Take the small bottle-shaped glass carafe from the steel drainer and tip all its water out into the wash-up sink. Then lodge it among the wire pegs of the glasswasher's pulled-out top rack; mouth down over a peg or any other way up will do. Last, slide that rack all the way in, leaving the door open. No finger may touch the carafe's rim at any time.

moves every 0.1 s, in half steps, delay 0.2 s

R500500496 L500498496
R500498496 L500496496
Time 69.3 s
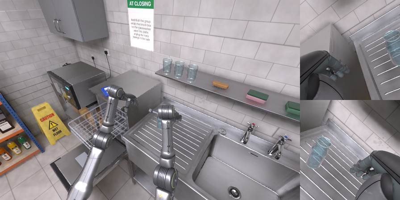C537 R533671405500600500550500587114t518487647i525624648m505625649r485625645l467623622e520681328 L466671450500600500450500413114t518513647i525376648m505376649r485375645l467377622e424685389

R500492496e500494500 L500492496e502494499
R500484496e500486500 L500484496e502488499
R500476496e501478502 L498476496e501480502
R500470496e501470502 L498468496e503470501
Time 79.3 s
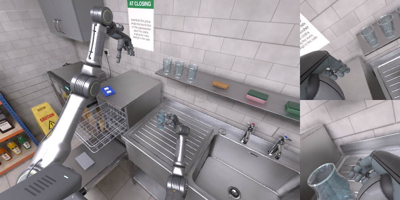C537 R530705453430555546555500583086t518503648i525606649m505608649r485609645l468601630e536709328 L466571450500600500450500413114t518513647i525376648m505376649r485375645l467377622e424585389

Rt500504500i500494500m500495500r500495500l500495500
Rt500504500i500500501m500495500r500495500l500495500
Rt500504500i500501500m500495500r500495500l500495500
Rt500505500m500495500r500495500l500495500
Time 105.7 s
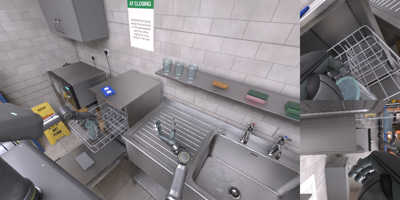C537 R527666410499436576417543535089t518502648i525609649m504609649r485609644l468610629e517702282 L380708442500600501443500418063t517485648i525406649m505402649r485410645l467408630e308661357

Lt501482498i499511499m500506499
Lt500497500i500502500m500501500r500501500
Lt500501500i500499500m500499500r500499500l500499500
hold
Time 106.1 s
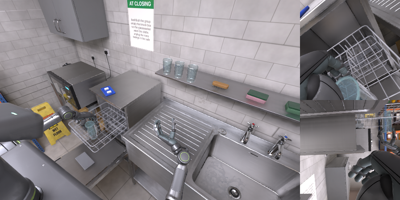C537 R527666410499436576417543535089t518502648i525609649m504609649r485609644l468610629e517702282 L380708442500600501443500418063t517485648i525406649m505402649r485410645l467408630e308661357

Lt500499500i500499500m500499500r500498500l500498500
Lt500500499i500499500m500499500r500498500l500498500
Lt500503500i500496500m500496500r500496500l500496500
Lt500508500i500492500m500493500r500490500l500492500
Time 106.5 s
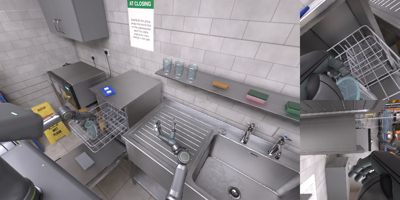C537 R527666410499436576417543535089t518502648i525609649m504609649r485609644l468610629e517702282 L380708442500600500443500418067t517487648i525404649m504401649r485409645l467407630e308661357

Lt500509500i500490500m500490500r500485500l500488500
Lm500494500l500491499
Lt501502500m500498500
Lm500502500l500498499
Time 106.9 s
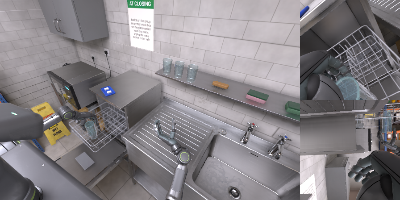C537 R527666410499436576417543535089t518502648i525609649m504609649r485609644l468610629e517702282 L380708442500600500443500418082t517494648i525396649m504393649r485398645l467397630e308661357

L500490496l500499500
L498472494
L493450490
L484428478499500503500l500498499
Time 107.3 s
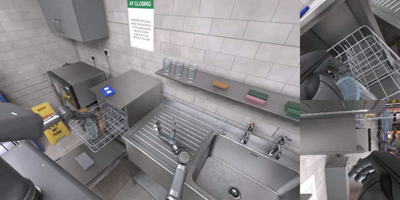C537 R527666410499436576417543535089t518502648i525609649m504609649r485609644l468610629e517702282 L380708442500600500443500418086t518497648i525393649m504392649r485392645l467392629e308660357

L470424460500500506500
L451434436501502508500
L439454417502502510500
L433476409501502513500
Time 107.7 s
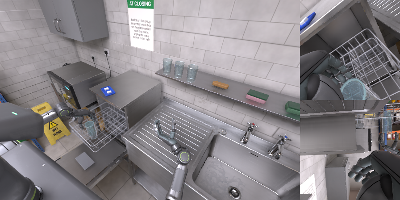C537 R527666410499436576417543535089t518502648i525609649m504609649r485609644l468610629e517702282 L378698439498600500443499418086t518496648i525393649m504392649r485392645l467390628e302650358

L435492408501502513500
R501500497 L434510406501504513500
L434528404499504513500
L435550404500504515500
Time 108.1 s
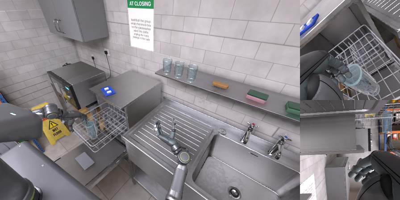C537 R527666410499435576417543535089t518502648i525609649m504609649r485609644l468610629e518702282 L365693424491600503443497418086t518496648i525393649m504392649r485392645l467390628e287616350

L440570410500504515500
L451582430501504513500
L463588448500502511500
L477590466
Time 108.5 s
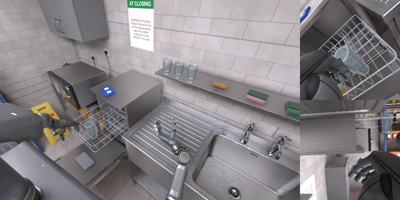C537 R528666410499436576417543535089t518502648i525609649m504609649r485609644l468610629e518702282 L355702409483598503441493419086t518497648i525393649m504392649r485392645l467390628e283612342

L490594482500500506500
L499598492
L504588498500502504500
L506568500
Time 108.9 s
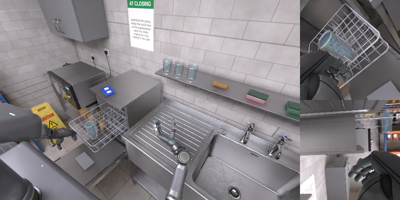C537 R527666410499436576417543535089t518502648i525609649m504609649r485609644l468610629e517702282 L350716404479598504441491420086t518497648i525393649m504392649r485392645l467390628e283631331

L508540503
L512518508
L514506512
L518500516
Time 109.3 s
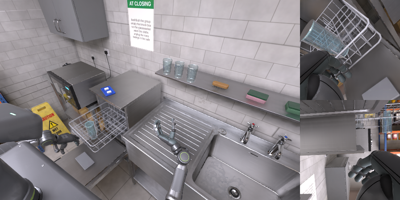C537 R527666410499436576417543535089t518502648i525609649m504609649r485609644l468610629e517702282 L351729404477597504440489420086t518497648i525393649m504392649r485392645l467390628e289652323

L519496520
L520496522
L524496527502500499500
L528500531
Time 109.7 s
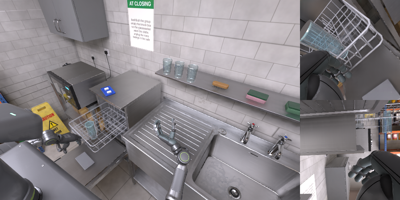C537 R527666410499436576417543535089t518502648i525609649m504609649r485609644l468610629e517702282 L353730407477597504440489420086t518497648i525393649m504392649r485392645l467390628e292656325

L535500542503500497500
L543500549503500497500m501499500
L552500561505500496500
L560500570505500496500m500498500
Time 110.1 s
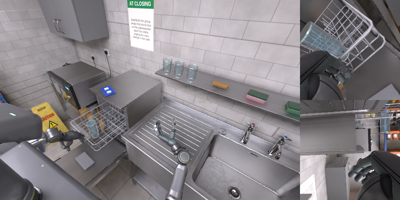C537 R527666410499436576417543535089t518502648i525609649m504609649r485609644l468610629e517702282 L358730412478597504440490420086t518497648i525393649m504393649r485392645l467390628e296662328

L568502578504502494500
L572502583504502494500
L573500584504502494500
L573500584506500493500
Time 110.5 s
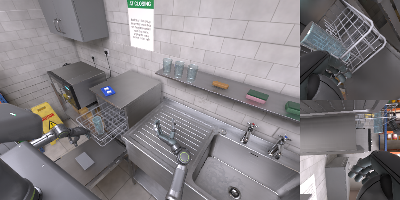C537 R527666410499436576417543535089t518502648i525609649m504609649r485609644l468610629e517702282 L369731426481598507440494420086t518497648i525393649m505392649r485392645l467390628e310674338

L573500584506500493500
L574500584506500493500m500499499
L574500584507502495500
L574500584505502496500
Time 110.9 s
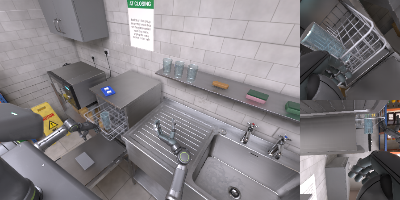C537 R527666410499436576417543535089t518502648i525609649m504609649r485609644l468610629e517702282 L379732439485598508440497420086t518497648i525393649m505392649r485392645l467390628e320681346

L573502584504502494500
L573500584506502493500
L573502584506502493500m501500501
L572500583507500495500
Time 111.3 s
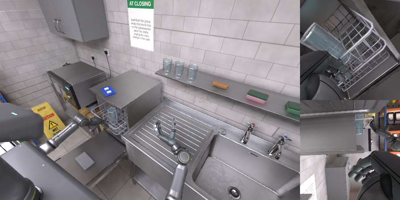C537 R527666410499436576417543535089t518502648i525609649m504609649r485609644l468610629e517702282 L393732455488599511439501421087t518497648i525393649m505392648r485392645l467390628e339686360

L567500576505500496500
L558498566505500496500
L549498553
L537496541m499500500
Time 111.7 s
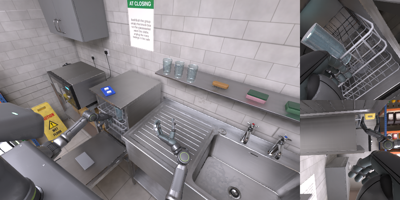C537 R527666410499436576417543535089t518502648i525609649m504609649r485609644l468610629e517702282 L404733468491599513439505421086t518496648i525393649m505392649r485392645l467390628e350686368

L528496530
L520496522
L515496515
L514496512
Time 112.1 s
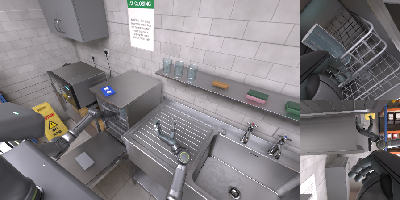C537 R527666410499436576417543535089t518502648i525609649m504609649r485609644l468610629e517702282 L411733477493599514438506421086t518496648i525393649m505392649r485392645l467390628e359684374

L510496509
L509496507
L506496504
hold
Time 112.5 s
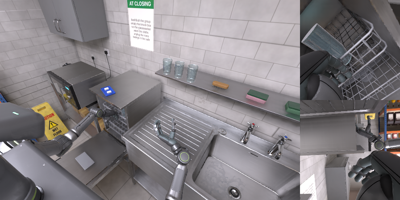C537 R527666410499436576417543535089t518502648i525609649m504609649r485609644l468610629e517702282 L413733479493599514439507421086t518496648i525393649m505392649r485392645l467390628e362683376

hold
Lm500497499
Lm500496499
Lm500495499
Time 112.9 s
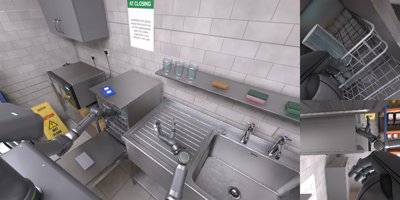C537 R527666410499436576417543535089t518502648i525609649m504609649r485609644l468610629e517702282 L413733480493599515439507421085t518496648i525393649m505395650r485392645l467390628e363683377

L497496493m500494500
L486494478m500493500
L466492456
L441490427m500499500
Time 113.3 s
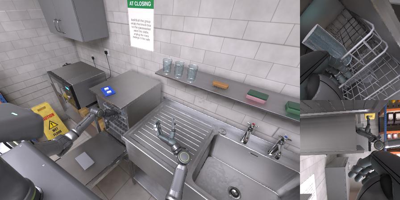C537 R527666410499436576417543535089t518502648i525609649m504609649r485609644l468610629e517702282 L413733480493599515439507421086t518496648i525393649m505393649r485392645l467390628e362684376

L424488408m500502500
L423486405m500503500
R500496496 L434488417
L454492437
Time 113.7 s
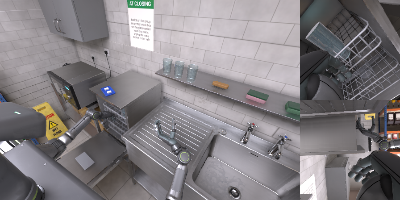C537 R528666410499436576417543535089t518502648i525609649m504609649r485609644l468610629e517702282 L406732471493599515439507421087t518497648i525393649m505390649r485392645l467390628e352686369

L470494460
L486496478
hold
hold
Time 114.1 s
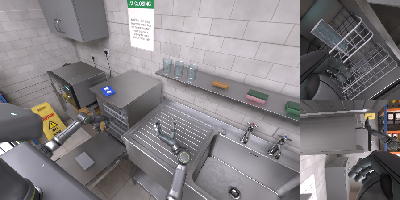C537 R527666410499436576417543535089t518502648i525609649m504609649r485609644l468610629e517702282 L396731459493599515439507421086t518497648i525393649m505392649r485392645l467390628e339686360

hold
hold
hold
hold
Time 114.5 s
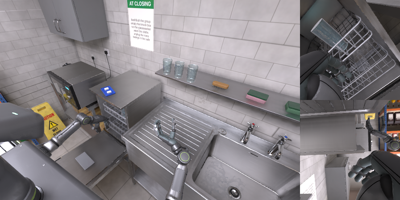C537 R528666410499436576417543535089t518502648i525609649m504609649r485609644l468610629e517702282 L396731458493599514439507421086t518497648i525393649m505392649r485392645l467390628e337685359

hold
L500498500
hold
hold
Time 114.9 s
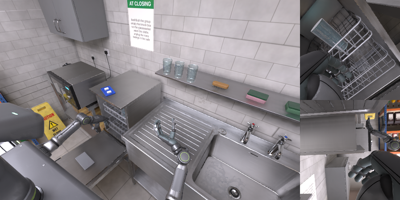C537 R527666410499436576417543535089t518502648i525609649m504609649r485609644l468610629e517702282 L396731458493599514439507421086t518497648i525393649m505392649r485392645l467390628e337685359

hold
hold
hold
hold
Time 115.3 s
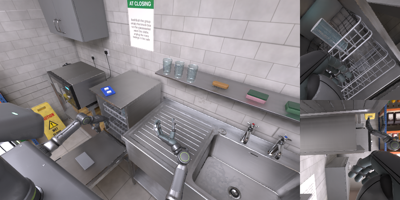C537 R528666410499436576417543535089t518502648i525609649m504609649r485609644l468610629e517702282 L395731458493599514439507421086t518497648i525393649m505392649r485392645l467390628e338685359

hold
hold
hold
hold
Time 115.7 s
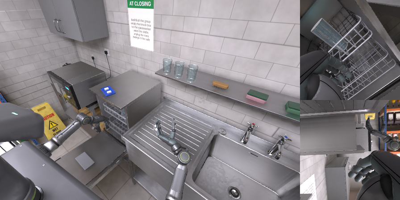C537 R528666410499436576417543535089t518502648i525609649m504609649r485609644l468610629e517702282 L395731458493599514439507421086t518497648i525393649m505392649r485392645l467390628e338685359

hold
hold
hold
hold
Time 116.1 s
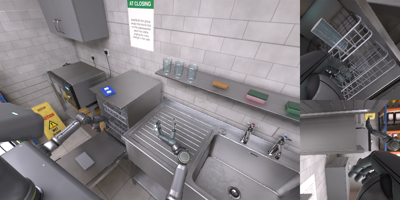C537 R528666410499436576417543535089t518502648i525609649m504609649r485609644l468610629e517702282 L395731458493599514439507421086t518497648i525393649m505392649r485392645l467390628e338685359

hold
hold
hold
hold
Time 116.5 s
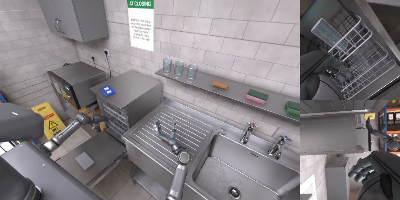C537 R528666410499436576417543535089t518502648i525609649m504609649r485609644l468610629e517702282 L395731458493599514439507421086t518497648i525393649m505392649r485392645l467390628e338685359

done
